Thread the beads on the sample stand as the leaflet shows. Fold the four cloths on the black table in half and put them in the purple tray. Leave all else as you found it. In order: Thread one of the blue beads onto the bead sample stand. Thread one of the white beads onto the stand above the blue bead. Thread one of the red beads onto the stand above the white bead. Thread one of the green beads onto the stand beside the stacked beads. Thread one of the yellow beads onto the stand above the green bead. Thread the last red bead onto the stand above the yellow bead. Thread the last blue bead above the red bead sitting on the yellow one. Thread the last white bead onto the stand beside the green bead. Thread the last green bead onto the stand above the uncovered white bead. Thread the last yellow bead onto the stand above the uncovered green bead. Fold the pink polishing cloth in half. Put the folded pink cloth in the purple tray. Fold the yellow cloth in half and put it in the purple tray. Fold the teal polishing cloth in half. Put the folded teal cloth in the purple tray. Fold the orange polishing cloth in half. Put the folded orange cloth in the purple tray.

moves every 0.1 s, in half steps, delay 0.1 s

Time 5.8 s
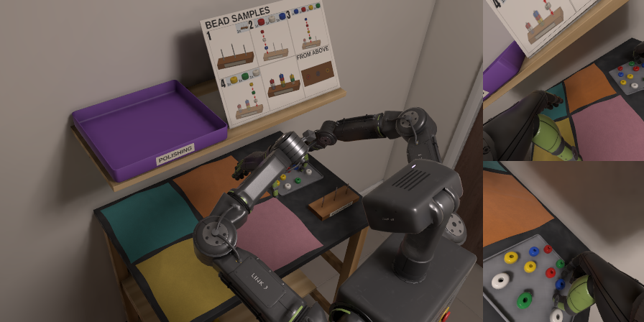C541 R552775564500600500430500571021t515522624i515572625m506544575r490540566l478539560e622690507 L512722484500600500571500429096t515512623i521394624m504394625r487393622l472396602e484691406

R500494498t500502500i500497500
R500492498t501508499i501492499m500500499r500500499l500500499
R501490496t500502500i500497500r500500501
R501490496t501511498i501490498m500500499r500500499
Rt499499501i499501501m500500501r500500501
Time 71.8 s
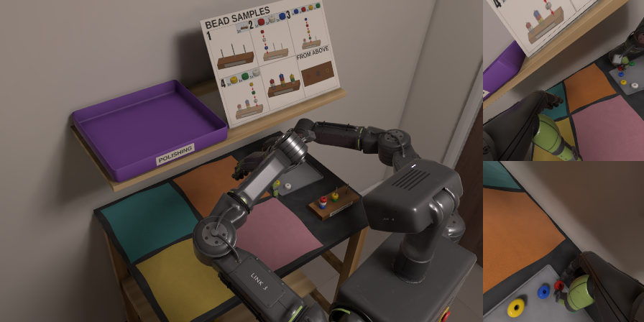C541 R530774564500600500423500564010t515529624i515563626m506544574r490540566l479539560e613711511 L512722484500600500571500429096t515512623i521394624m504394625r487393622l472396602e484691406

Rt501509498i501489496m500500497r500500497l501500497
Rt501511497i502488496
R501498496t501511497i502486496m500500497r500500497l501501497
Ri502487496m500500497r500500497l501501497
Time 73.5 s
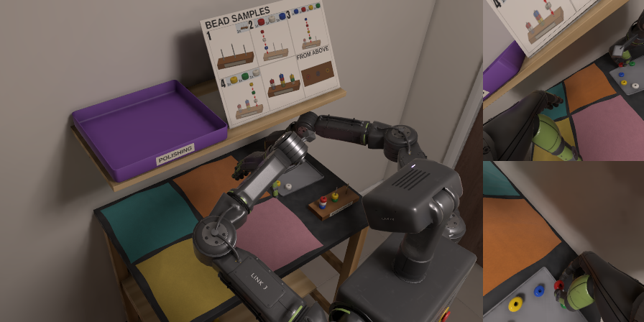C541 R532765562500600500423500564008t515530624i515561626m507545563r490542557l478541551e617706511 L512722484500600500571500429096t515512623i521394624m504394625r487393622l472396602e484691406

R536470466500502500500e544478497
R539472462500504500500
R544474456500504500500
R546476454500504498500
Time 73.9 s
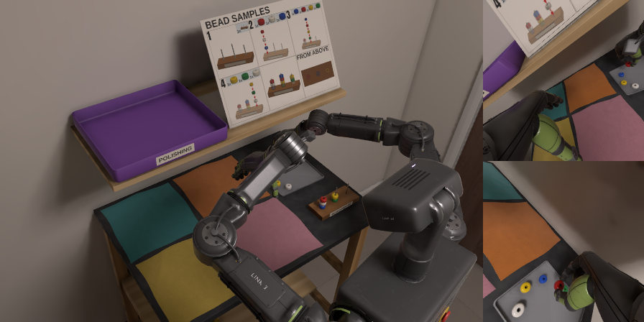C541 R540759556500600500425500566008t515530624i515561626m507545563r490542556l478541551e628702510 L512722484500600500571500429096t515512623i521394624m504394625r487393622l472396602e484691406

R550478453500504498500
R552480453500504500500
R553482451500504500500
R553482449500504498500
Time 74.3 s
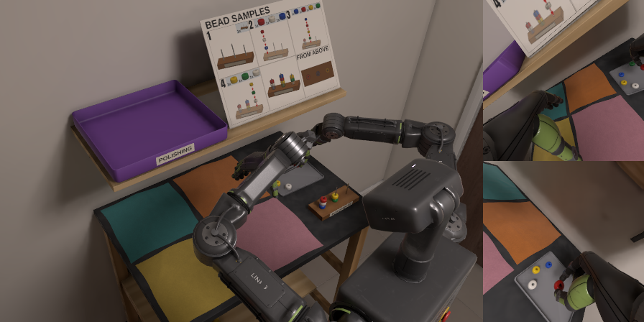C541 R551755546500600501427499569008t515530624i515561626m507545563r490542556l478541551e642702507 L512722484500600500571500429096t515512623i521394624m504394625r487393622l472396602e484691406

R553486451498504498500
R551488451
R550490453500502500500
R548492454
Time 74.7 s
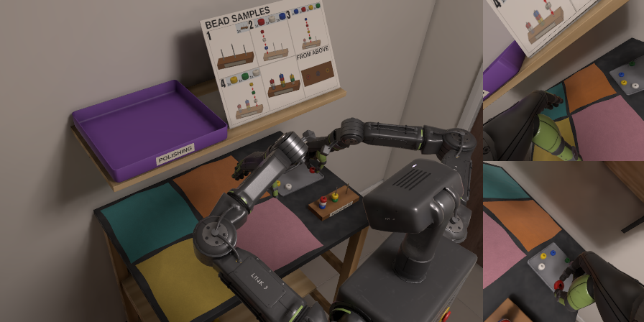C541 R564752534500600500429500571008t515530624i515561626m507545563r490542556l478541551e658705501 L512722484500600500571500429096t515512623i521394624m504394625r487393622l472396602e484691406

R546496456
R543498459
R539502462
R536506466
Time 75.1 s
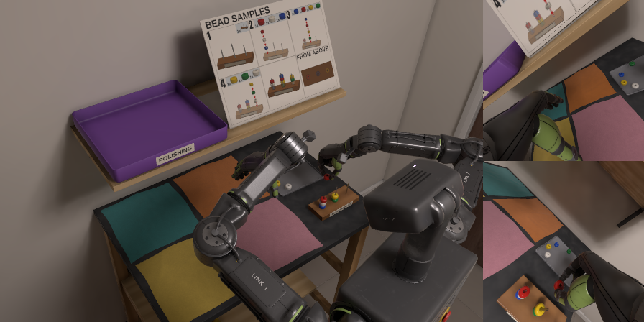C541 R573751526500600501430499571008t515530624i515561626m507545563r490542556l478541551e665708496 L512722484500600500571500429096t515512623i521394624m504394625r487393622l472396602e484691406

R527506474
R516502480
R506500489
R501498496
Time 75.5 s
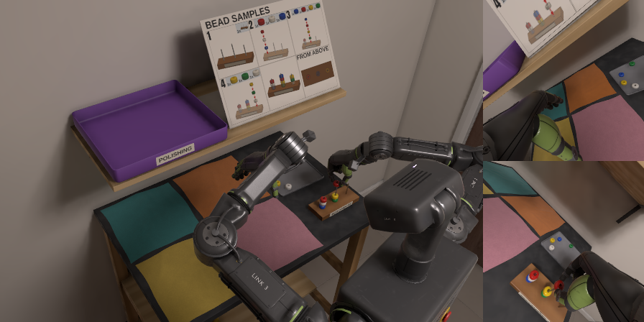C541 R579753520500600501430499571008t515530624i515561626m507545563r490542556l478541551e671711491 L512722484500600500571500429096t515512623i521394624m504394625r487393622l472396602e484691406

hold
hold
hold
R500502498
R500506498
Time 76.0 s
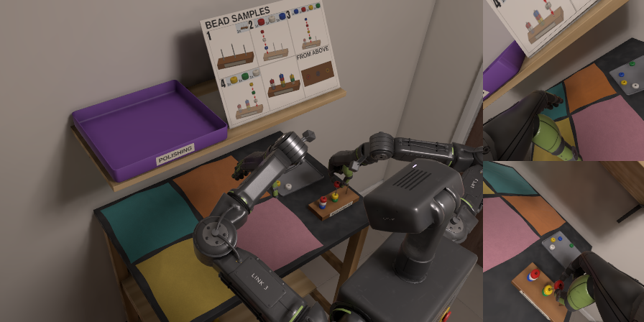C541 R579753520500600500430500571008t515530624i515561626m507545563r490542556l478541551e671711491 L512722484500600500571500429096t515512623i521394624m504394625r487393622l472396602e484691406

R500508498
R502508498
R502508498
R500508498
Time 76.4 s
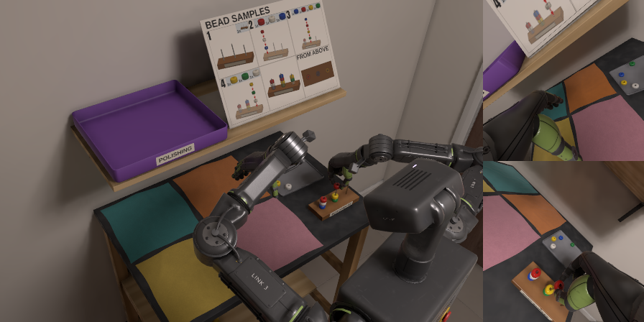C541 R579755520500600500430500571008t515530624i515561626m507545563r490542556l478541551e672711491 L512722484500600500571500429096t515512623i521394624m504394625r487393622l472396602e484691406

R499510496
R499512496
R500514498
R502514498
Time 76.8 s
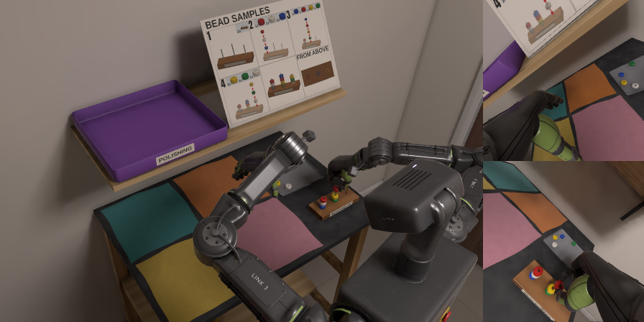C541 R579758520500600500430500571008t515530624i515561626m507545563r490542556l478541551e672712491 L512722484500600500571500429096t515512623i521394624m504394625r487393622l472396602e484691406

R502512498
R500508498
R500506498
R499506496
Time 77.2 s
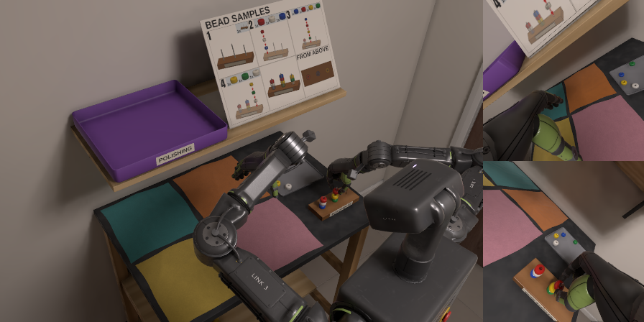C541 R579761520500600500430500571008t515530624i515561626m507545563r490542556l478541551e672712491 L512722484500600500571500429096t515512623i521394624m504394625r487393622l472396602e484691406

hold
hold
hold
Rt501505499i501494498
Rt500501500i500499500
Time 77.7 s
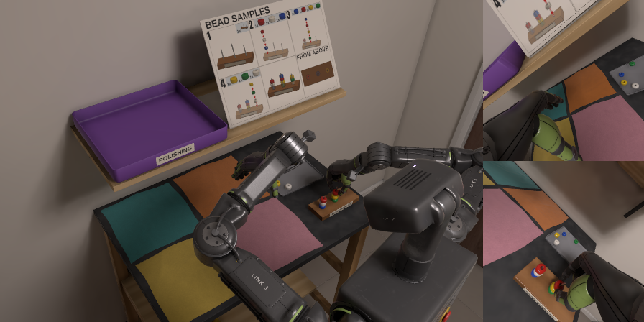C541 R579762520500600500430500571008t515530624i515561626m507545563r490542556l478541551e672712491 L512722484500600500571500429096t515512623i521394624m504394625r487393622l472396602e484691406

Rt500498500i500502500
Rt500496500i500504500
Rt500492500i500509500m500500502r500499502l500499501
Rm500498506r500497503l501497503
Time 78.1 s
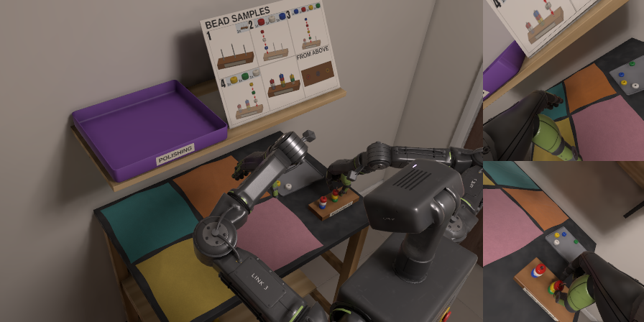C541 R579762520500600500430500571013t515527624i515564626m507545563r490542556l478541551e672712491 L512722484500600500571500429096t515512623i521394624m504394625r487393622l472396602e484691406

Rt500497500m500499504r500499506l500498505
Rm500500506r500499504
Rm500500506r500499503l500500502
Rr500500502l500501503
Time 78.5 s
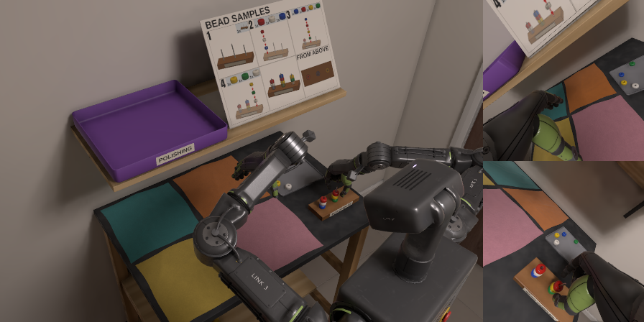C541 R579762520500600500430500571021t515522624i515571626m507544569r490540562l478539556e672712491 L512722484500600500571500429096t515512623i521394624m504394625r487393622l472396602e484691406

Rr500500502
Rm500500502r500500502
Rr500500502l501500501
Rr500500502
hold
R500490498r500501501l500499501
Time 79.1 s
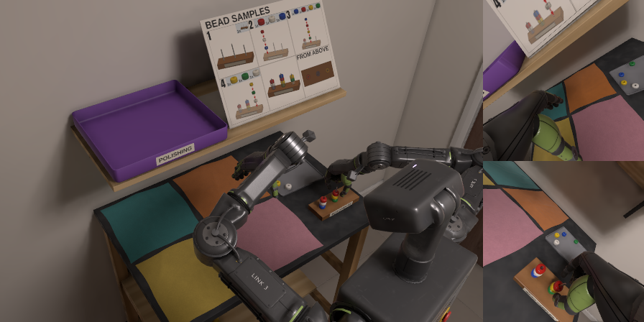C541 R579762520500600500430500571020t515522624i515572626m507544574r490540565l479540559e672712491 L512722484500600500571500429096t515512623i521394624m504394625r487393622l472396602e484691406

R500478498
R500466498
R500456498
R489460504
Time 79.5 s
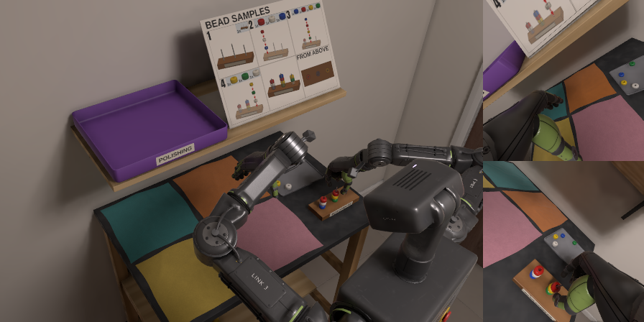C541 R579758520500600500430500571020t515522624i515572626m507544574r490540566l479539560e672712491 L512722484500600500571500429096t515512623i521394624m504394625r487393622l472396602e484691406

R467474519500498500500
R449488533
R440494538500496500500
R438498539500496500500
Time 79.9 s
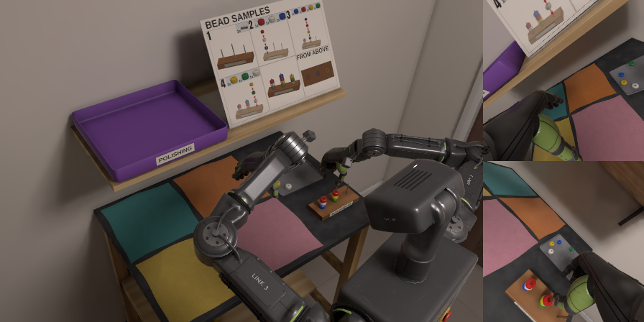C541 R573752525500600500429500570020t515522624i515572626m507544574r490540566l479539560e665709496 L512722484500600500571500429096t515512623i521394624m504394625r487393622l472396602e484691406

R442500536500496500500
R447504533502496500500e450482524
R447506533502496502500
R448508535502496502500
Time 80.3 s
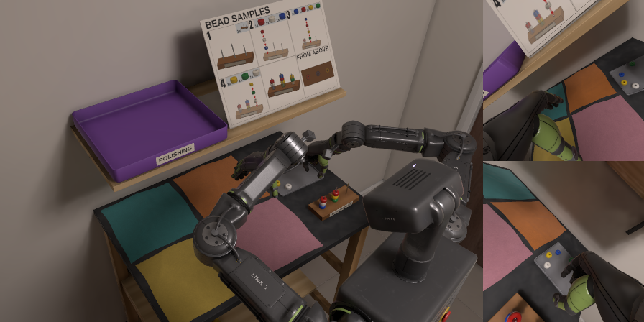C541 R560753533501600500427501568020t515522624i515572626m507544574r490540566l479539560e653705503 L512722484500600500571500429096t515512623i521394624m504394625r487393622l472396602e484691406

R448514535500496500500
R447518533500496500500
R447522533502494502500
R449524533502494502500
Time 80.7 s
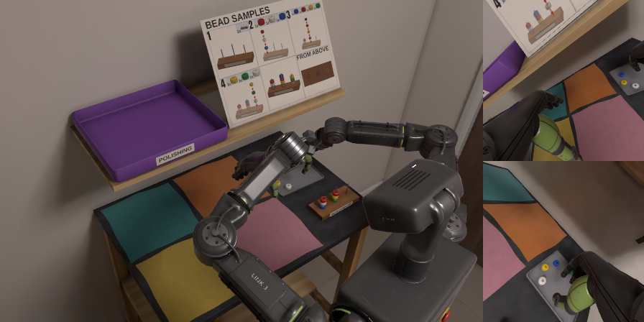C541 R548757542501600499424501565020t515522624i515572626m507544574r490540566l479539560e640704508 L512722484500600500571500429096t515512623i521394624m504394625r487393622l472396602e484691406

R449528533500494502500
R451530530
R454530527502496500500e440512508
R462526524502496500500e450510504
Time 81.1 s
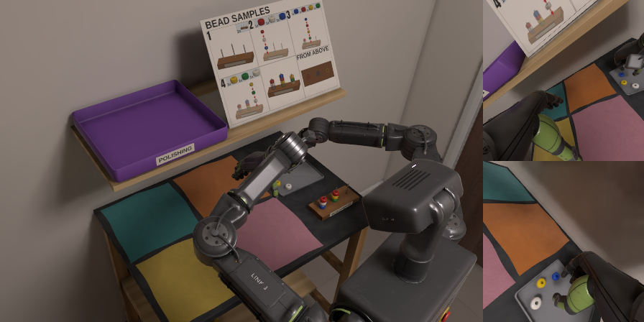C541 R537763550500600499422500562020t515522624i515572626m507544574r490540566l479539560e628707510 L512722484500600500571500429096t515512623i521394624m504394625r487393622l472396602e484691406

R474518515502496502500e464508503
R487512507
hold
hold
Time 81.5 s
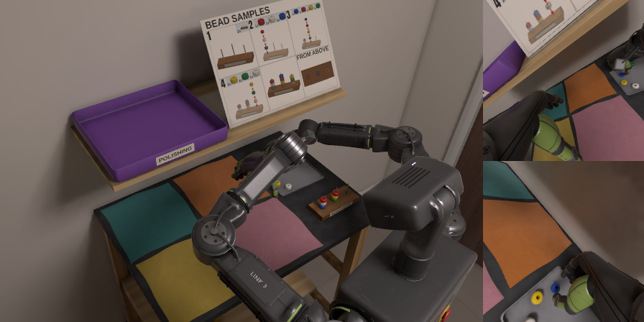C541 R530768554500600500420500560020t515522624i515572626m507544574r490540566l479539560e620708511 L512722484500600500571500429096t515512623i521394624m504394625r487393622l472396602e484691406

hold
hold
hold
R502502500
R504506501
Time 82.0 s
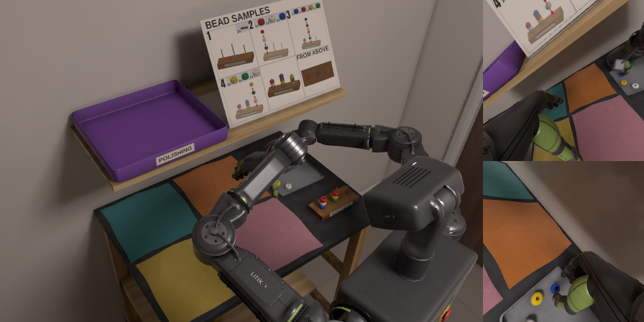C541 R530768554500600501420500560020t515522624i515572626m507544574r490540566l479539560e620708511 L512722484500600500571500429096t515512623i521394624m504394625r487393622l472396602e484691406

R506508499
R504510499
R502514498
R502514498
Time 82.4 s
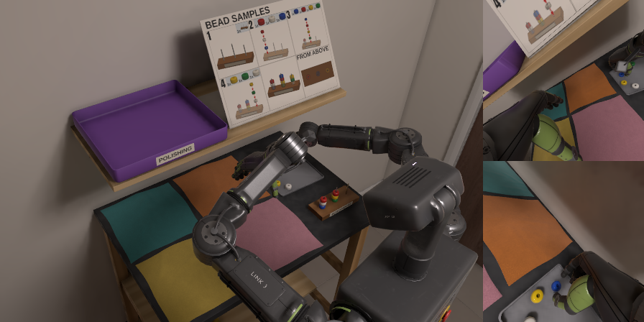C541 R532771555500600500420500560020t515522624i515572626m507544574r490540566l479539560e620709511 L512722484500600500571500429096t515512623i521394624m504394625r487393622l472396602e484691406

R501510496
R499508496
R500504498500500500500
R500502498
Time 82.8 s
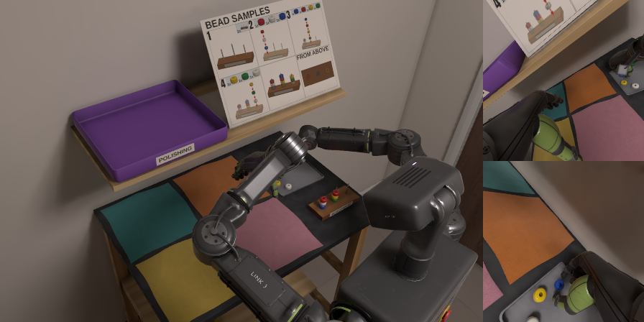C541 R532774554500600500420500560020t515522624i515572626m507544574r490540566l479539560e620711511 L512722484500600500571500429096t515512623i521394624m504394625r487393622l472396602e484691406

hold
hold
Rt500505500i500493499
hold
Ri500494500
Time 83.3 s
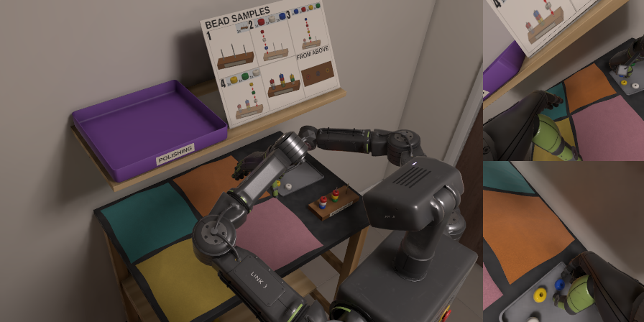C541 R531775555500600500420500560019t515523624i515570626m507544574r490540566l479539560e620711511 L512722484500600500571500429096t515512623i521394624m504394625r487393622l472396602e484691406

Rt500504500i500496500
Rt500504500i500496500
Ri500495500
Rt500501500i500499500
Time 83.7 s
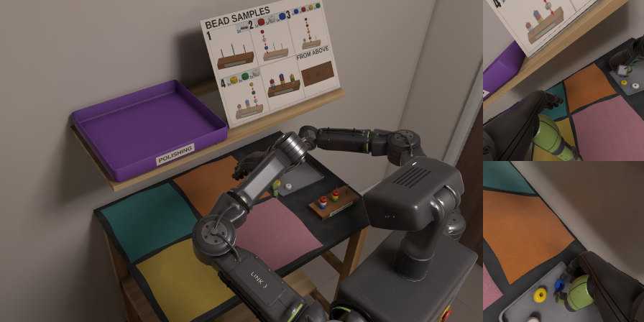C541 R531774555500600500420500560010t515529624i515563626m507544574r490540566l479539560e620711511 L512722484500600500571500429096t515512623i521394624m504394625r487393622l472396602e484691406

Rt501504499i501495499m500500499r500500499l500500499
Rt501509498i501491497m500500497r500500497l501500497
Rt501511497i502489496
Rm500500497r500500497l501501497
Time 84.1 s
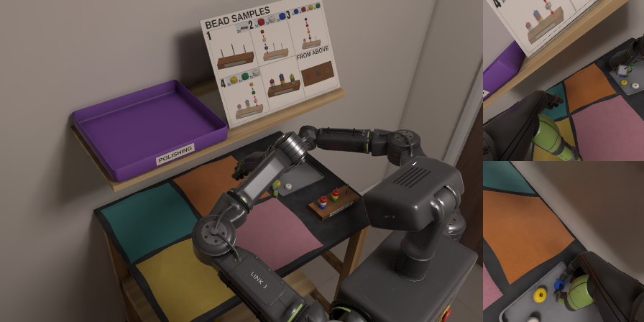C541 R531774555500600500420500560009t515529624i515562626m507544573r490540565l479539558e620711511 L512722484500600500571500429096t515512623i521394624m504394625r487393622l472396602e484691406

Rt501513497i502489497m500500497r500500497l501501497
Rm500500497
Rt502512497m500500497r500500497l500500498
Rm500500497r500500497l500500498
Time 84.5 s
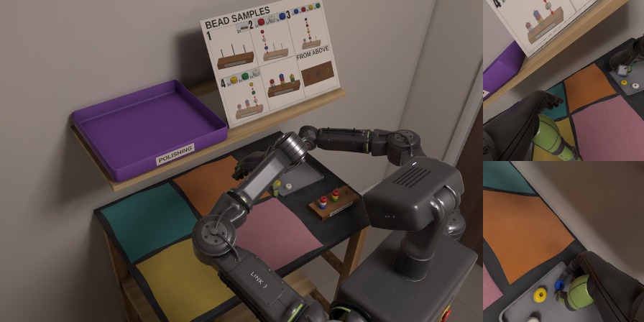C541 R531774555500600500420500560007t514530624i516562625m507544570r490540561l479540555e620711511 L512722484500600500571500429096t515512623i521394624m504394625r487393622l472396602e484691406

hold
Rm500500497r499501497l500501498
R500494498
R502486498m500500497
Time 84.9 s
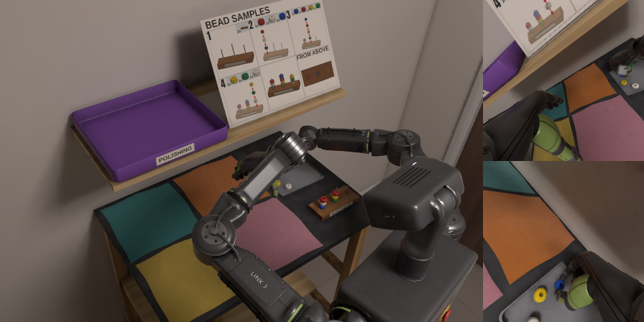C541 R531774555500600500420500560008t515530624i516562626m507544566r490540558l479540553e620711511 L512722484500600500571500429096t515512623i521394624m504394625r487393622l472396602e484691406

R501478496
R503468495m500501498r500502499l500501499
R505462493
R510462488500502500500
